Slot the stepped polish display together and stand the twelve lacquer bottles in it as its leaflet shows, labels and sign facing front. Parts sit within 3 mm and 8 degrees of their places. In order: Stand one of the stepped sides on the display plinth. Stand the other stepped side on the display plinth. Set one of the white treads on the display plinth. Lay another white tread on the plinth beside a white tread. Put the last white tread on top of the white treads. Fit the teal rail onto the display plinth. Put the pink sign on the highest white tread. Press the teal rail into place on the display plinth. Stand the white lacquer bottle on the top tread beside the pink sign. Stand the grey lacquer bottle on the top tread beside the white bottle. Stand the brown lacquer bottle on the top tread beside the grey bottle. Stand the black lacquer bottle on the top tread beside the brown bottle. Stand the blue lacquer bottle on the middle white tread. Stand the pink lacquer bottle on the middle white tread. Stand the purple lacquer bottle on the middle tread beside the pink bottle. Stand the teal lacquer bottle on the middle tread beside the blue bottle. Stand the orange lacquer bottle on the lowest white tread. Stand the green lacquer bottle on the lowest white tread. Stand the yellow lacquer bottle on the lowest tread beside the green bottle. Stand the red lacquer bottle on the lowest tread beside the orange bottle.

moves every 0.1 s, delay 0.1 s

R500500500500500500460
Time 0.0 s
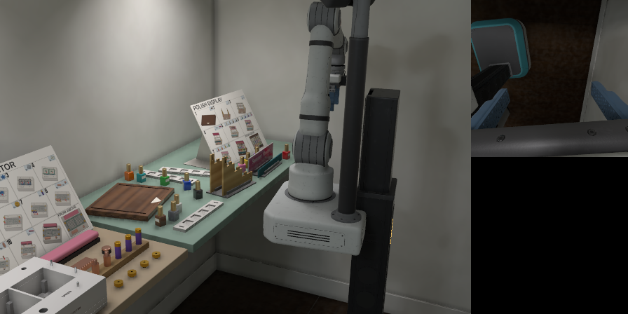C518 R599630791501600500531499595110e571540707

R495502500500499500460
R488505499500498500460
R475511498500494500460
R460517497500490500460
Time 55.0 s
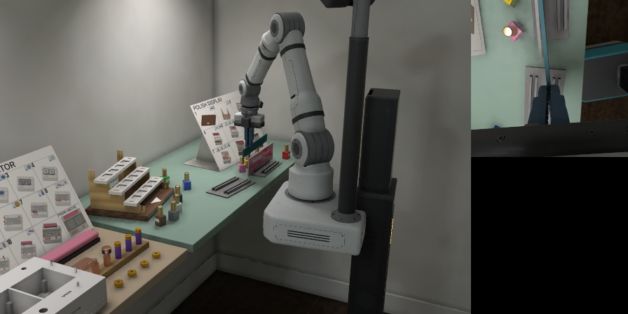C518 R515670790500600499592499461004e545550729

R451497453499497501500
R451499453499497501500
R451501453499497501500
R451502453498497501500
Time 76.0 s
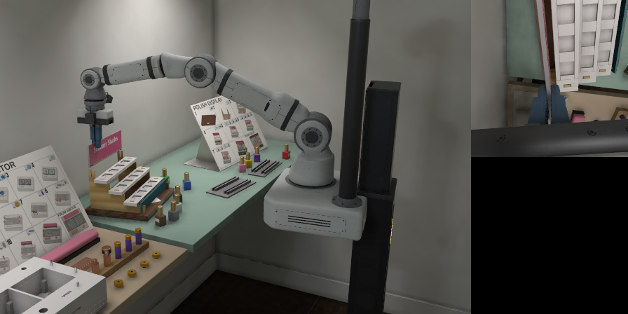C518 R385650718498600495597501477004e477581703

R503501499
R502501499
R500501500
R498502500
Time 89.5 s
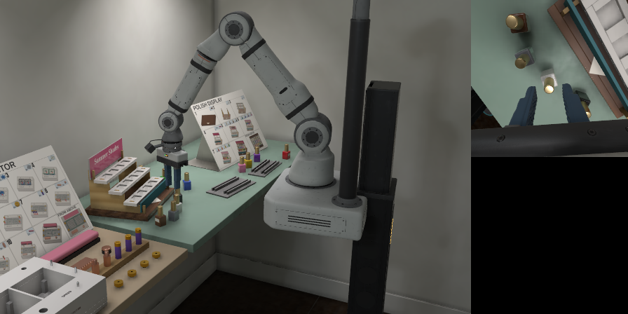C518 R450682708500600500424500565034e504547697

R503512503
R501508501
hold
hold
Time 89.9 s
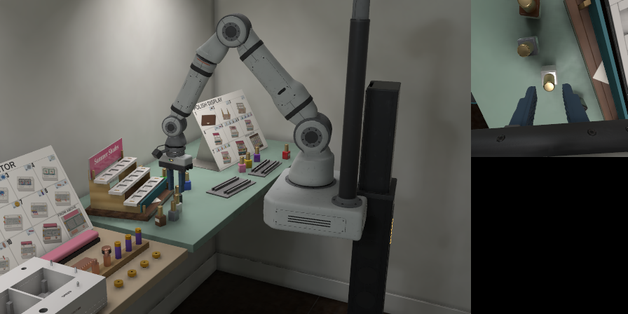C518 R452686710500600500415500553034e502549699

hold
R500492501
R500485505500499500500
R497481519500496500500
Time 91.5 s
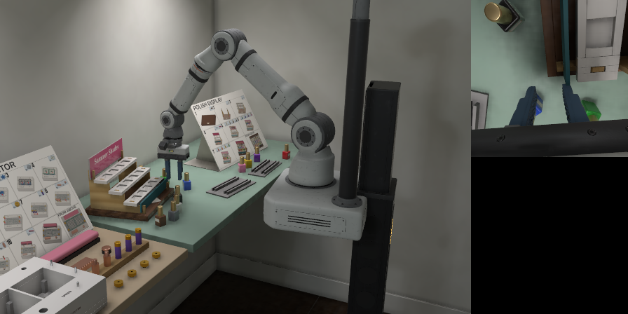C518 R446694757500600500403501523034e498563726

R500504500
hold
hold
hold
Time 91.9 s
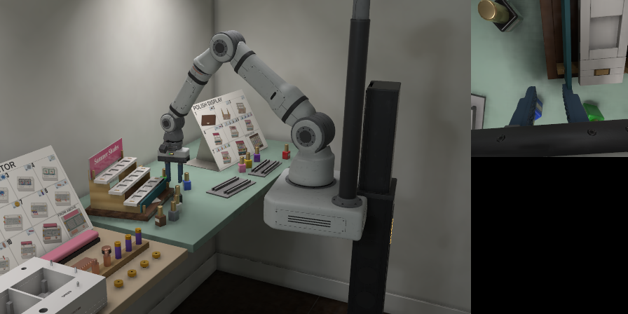C518 R446696757500600500403500524034e496565726

R499500498
R499500496
R499499495
hold
R500499498
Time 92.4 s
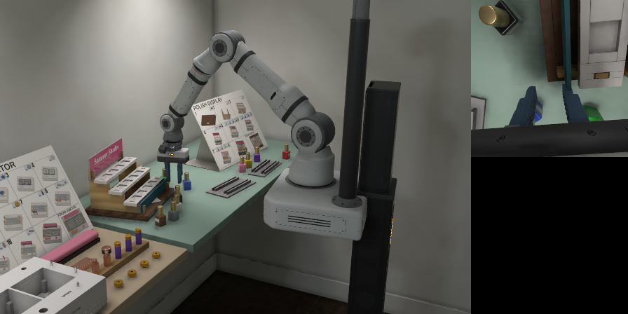C518 R446696756500600500403500523034e496565726

R500500498
hold
R500500499
R500500501
R501498503
R501492504
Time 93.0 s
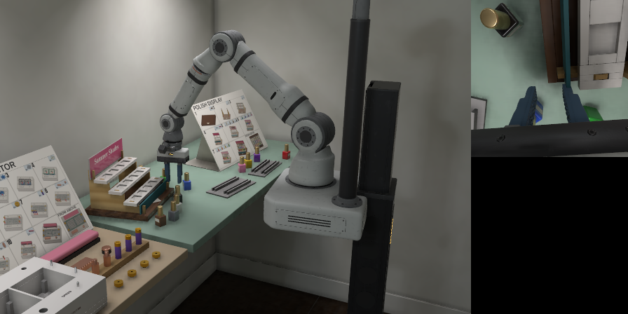C518 R446696756500600500403500524034e496565726

R501485503
R500480500
R500479498
R498481493
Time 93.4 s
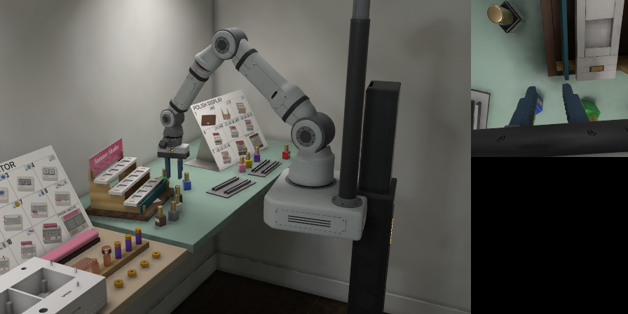C518 R446691757500600500403500524034e498562725

R497486489
R498492490
hold
hold
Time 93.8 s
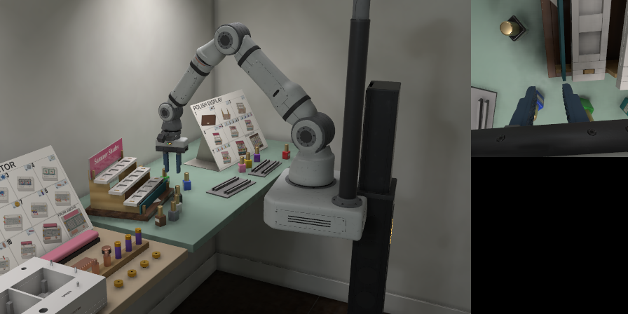C518 R445685754500600500403500524034e500558722

hold
hold
R501499494
R502497485500502500500
R505495471500505500500
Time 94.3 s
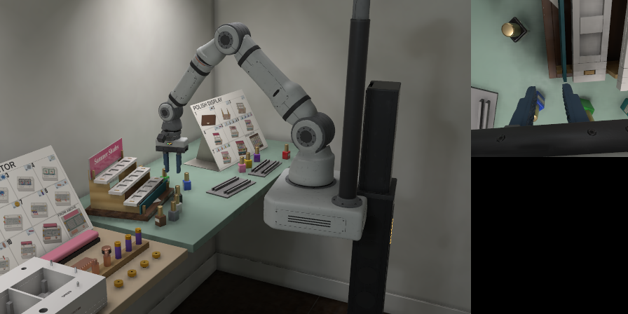C518 R445685753500600500403500524034e501558721

R507492459500508500500
R509492449500511500500
R510491443500514500500
R510493441500515500500
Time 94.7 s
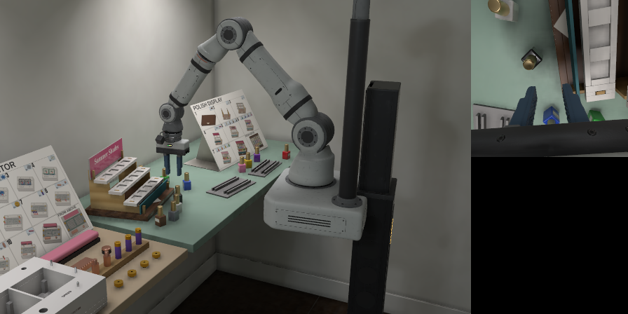C518 R448682738500600500406500533034e503552713

R510496442500514500500
R508504451500511500500
R507511463500507500500
R504515480
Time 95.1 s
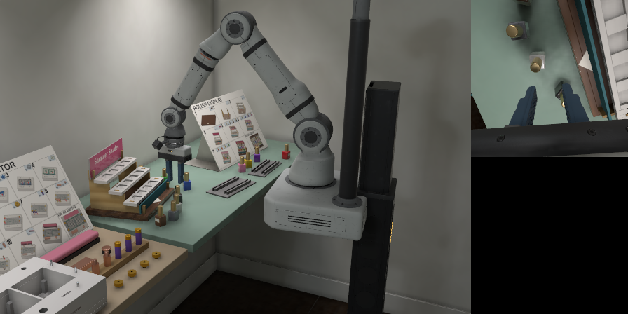C518 R451681715500600501414499550034e505547701

R501514492499501500500
R501509498
R500504500
hold
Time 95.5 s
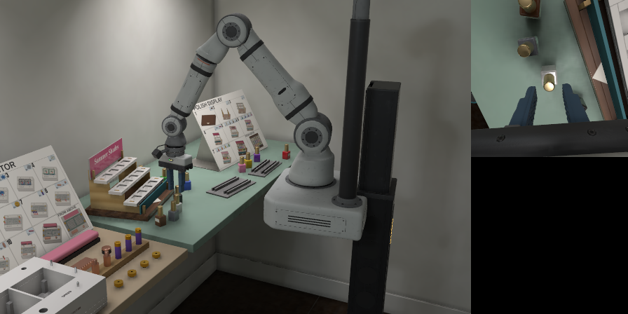C518 R452686710500600500415500553034e502549699

hold
R500504500
R500508500
R500515499
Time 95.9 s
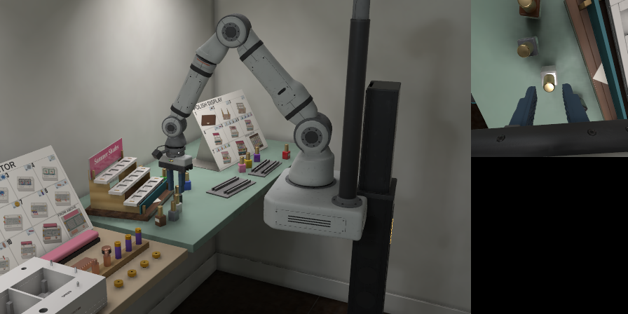C518 R452687710500600500415500553034e501549699

R500519500
R500518500
R500512500
R500505500
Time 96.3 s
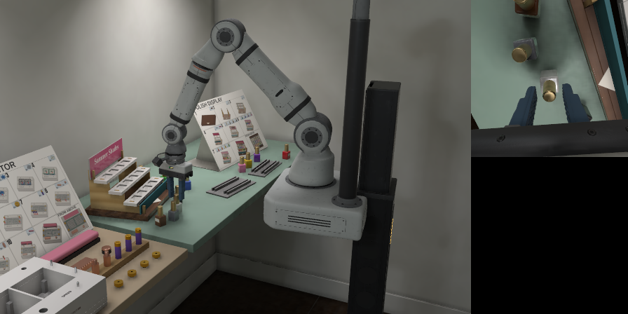C518 R452694710500600500415500553034e497554700

hold
hold
R500500500500500500479
hold
hold
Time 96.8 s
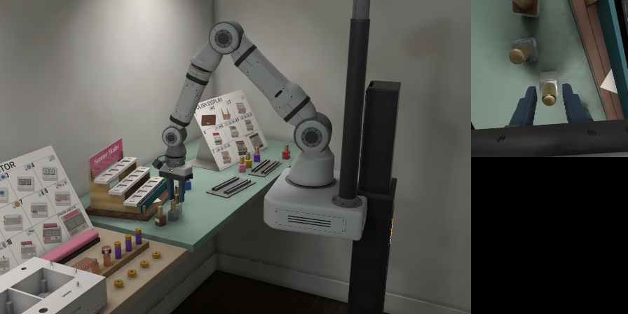C518 R452695710500600500415500553034e496554700

hold
hold
hold
hold
R500500500500500500494
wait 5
R499493500500501500500
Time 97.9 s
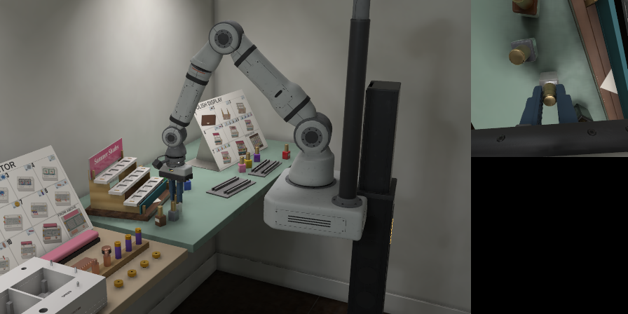C518 R452695710500600500415500553017e496554700

R496484500500503500500
R486472501500510500500
R473465502500517500500
R460461503500525500500
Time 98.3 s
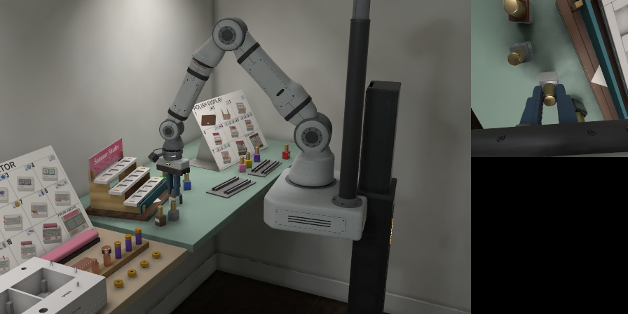C518 R448687710500600500420500561017e499552699

R451462503500531500500
R446464504500536500500
R444466504500538500500
R443466504501539500500
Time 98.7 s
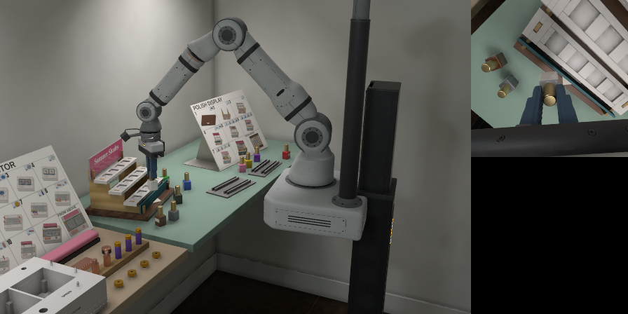C518 R429672711500600500454500589017e499552698

R444467504501538500500
R444469504500535500500
R445473504500531501500
R451483504500523501500
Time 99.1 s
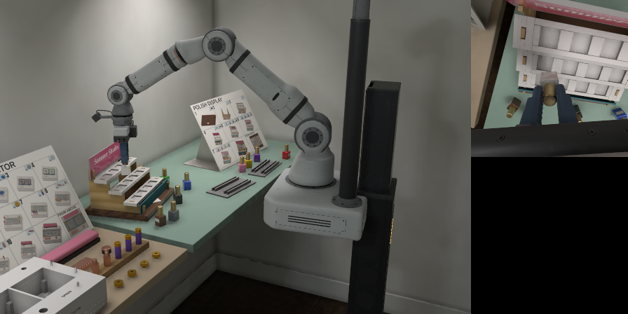C518 R406659713501600500503500600017e491560698

R461494503500515501500
R477506502500508501500
R490511500
R498509499
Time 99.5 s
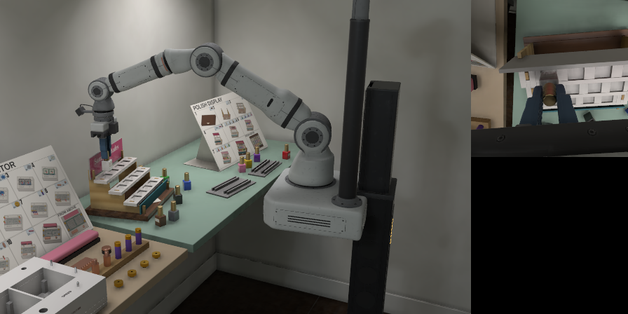C518 R393658714500600500523500597017e481572699

R500503500
hold
hold
hold
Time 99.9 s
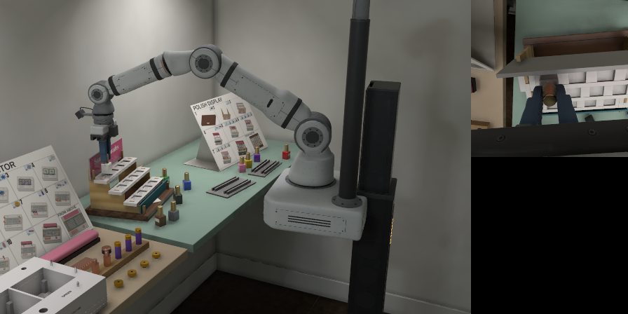C518 R393660714500600500523500597017e481573699

hold
R501501499
R501503499
R501504499
R500505500
R500506500
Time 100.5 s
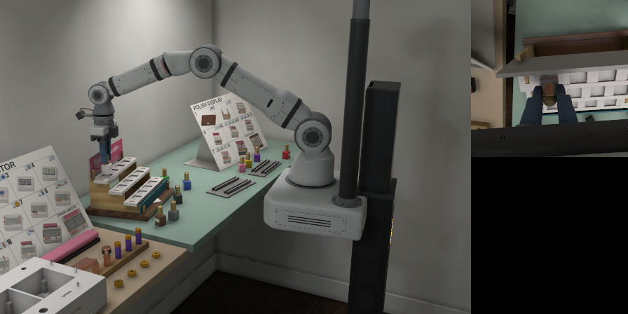C518 R393661714500600500523500597017e481573699

R500508500
R501506500
hold
hold
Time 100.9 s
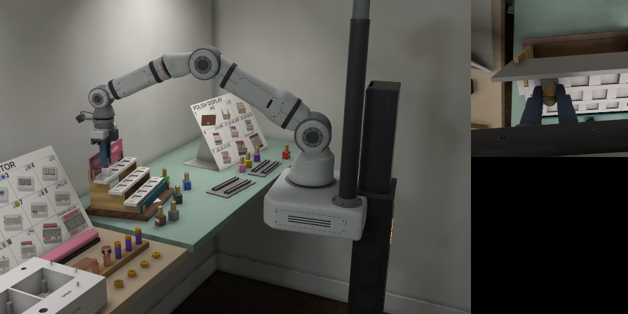C518 R393664714500600501523500597017e480574699

R500501500500500499517
hold
hold
hold
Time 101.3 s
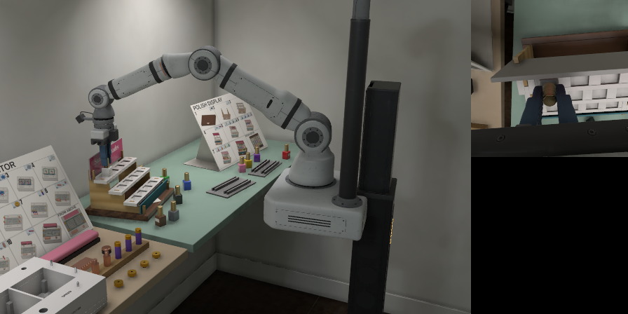C518 R393664714500600501523499597019e480575699

R500499500
hold
hold
hold
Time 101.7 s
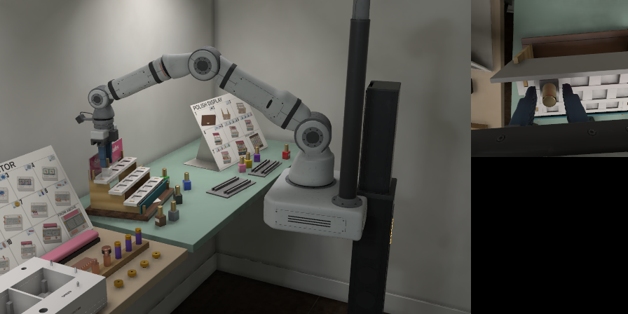C518 R393664714501600501523499597034e480575699

R500493500
R501486500
R506479498
R514477496500501500500
R528483490500503500500
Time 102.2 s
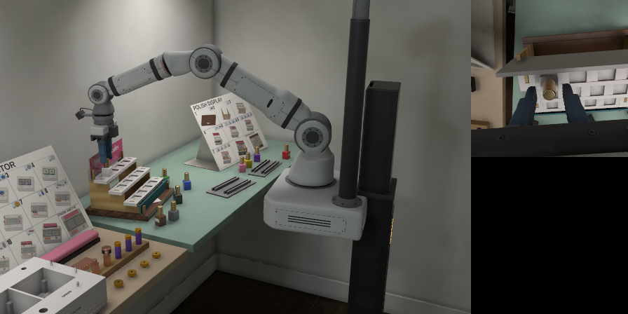C518 R394659714500600501523499597034e481572699

R543493486500504500500
R553504482500506500500
R557509481500507500500
R557514481500507500500
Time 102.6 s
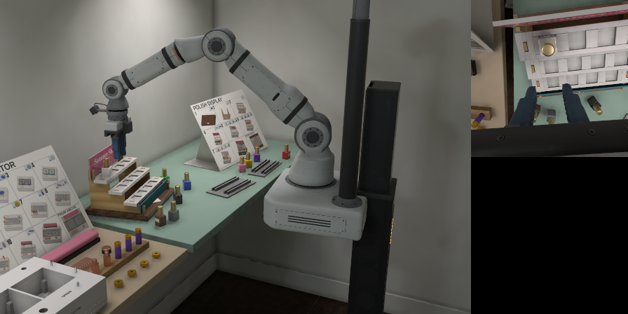C518 R409656709500600501528499596034e492558696

R557517481500507500500
R556522482500508499500
R554525483500508499500
R549531484500507499500
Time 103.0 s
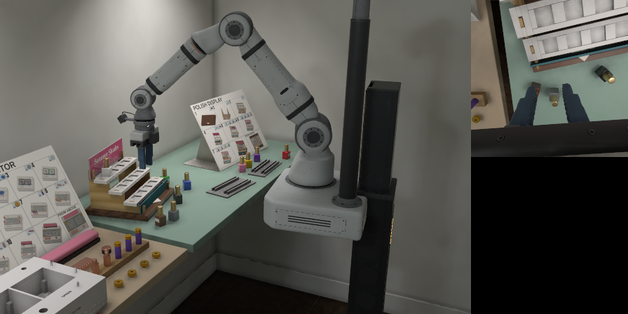C518 R431663701499600501538500593034e504546692

R542535485499505500500
R532539489499504500500
R521539493500504500500
R511532497
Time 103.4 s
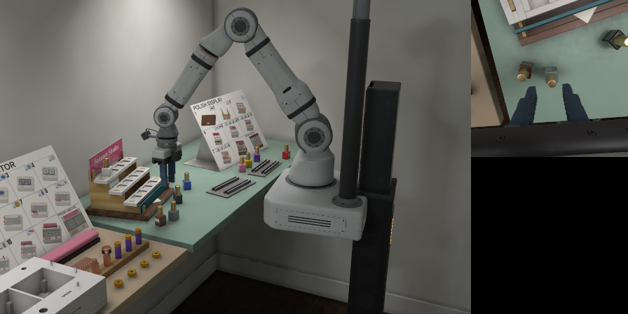C518 R448676695499600500545500589034e506545690

R504521499
R501510500
hold
hold
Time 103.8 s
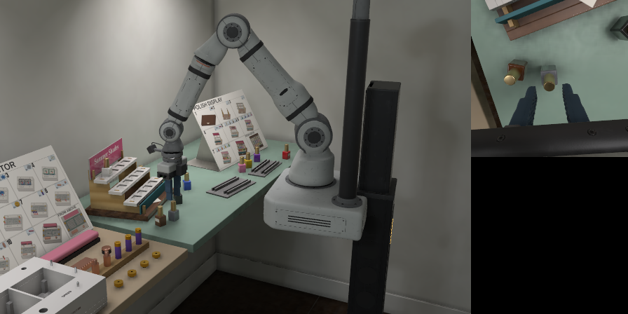C518 R451686694500600500547500588034e501549690

hold
hold
R499501500500493500500
R499503500500484500500
R499505500500470500500
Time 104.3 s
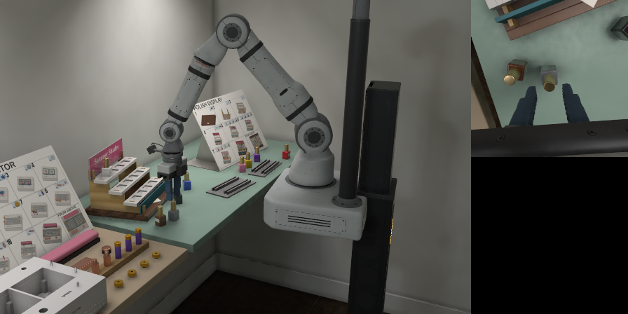C518 R451686694500600500544500590034e501549690

R500506500500459500500
R500507500500453500500
R500507500500451500500
R500507500500449500500
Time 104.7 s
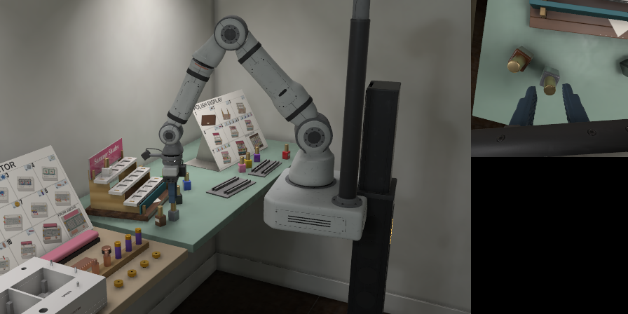C518 R451689694500600500495500600034e499550690

R500506500500449500500
R500507500500451500500
R500507500500455500500
R500509500500468500500
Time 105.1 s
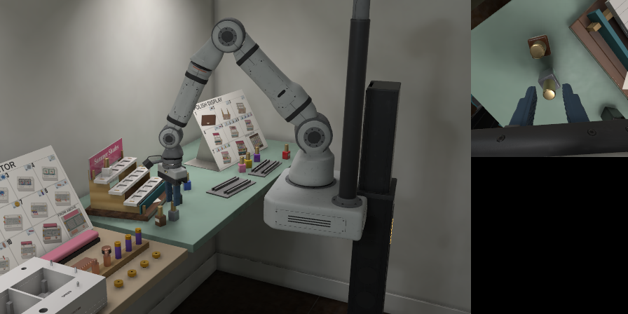C518 R451692694500600500432500573034e497552690

R500509500500483500479
R501506500500494500500
hold
hold
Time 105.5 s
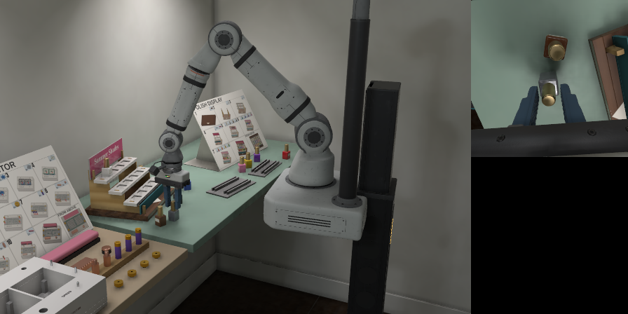C518 R451695694500600500413500549024e495554690

hold
hold
R500500500500500500494
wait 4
R500493500500501500500
R499483501500503500500
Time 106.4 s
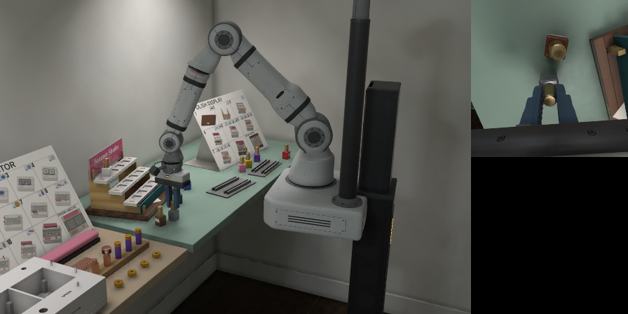C518 R451695694500600500413500549017e495554690

R496468502500508500500
R492456505500514500500
R483448510500521500500
R474447515500526500500
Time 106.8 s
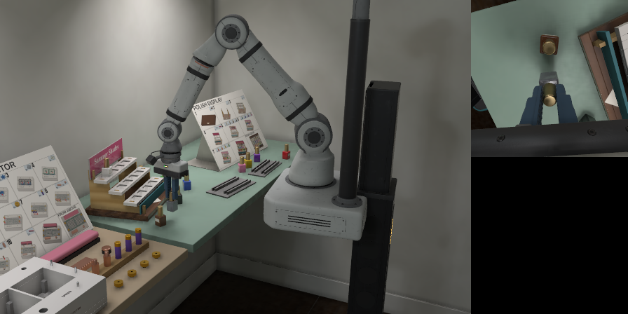C518 R449684695500600500419500558017e502548690

R465452520500530499500
R458458524500532499500
R453466527500534500500
R450472529500535500500
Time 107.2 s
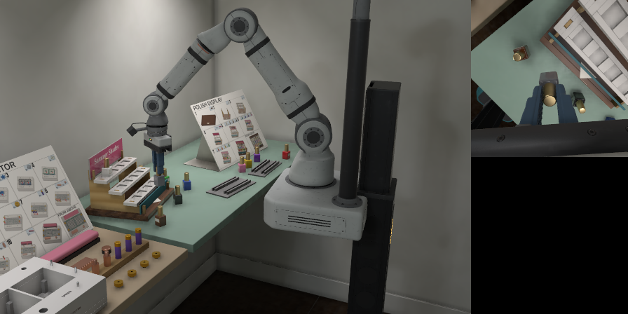C518 R436664703500600500448500585017e506545693

R448477530500534500500
R446480531501533500500
R445486531501530500500
R447492530500527501500
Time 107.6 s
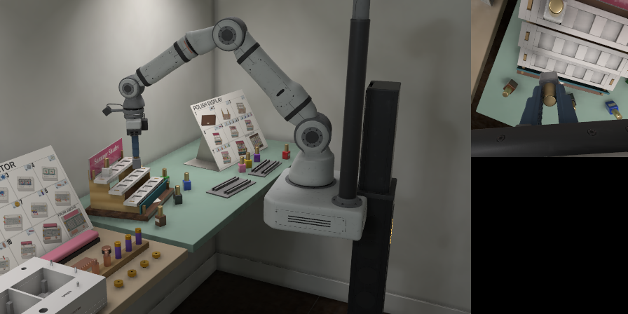C518 R416654715501600500493500600017e497553698

R455505525500521501500
R466515520500515501500
R481520511501508501500
R492518504
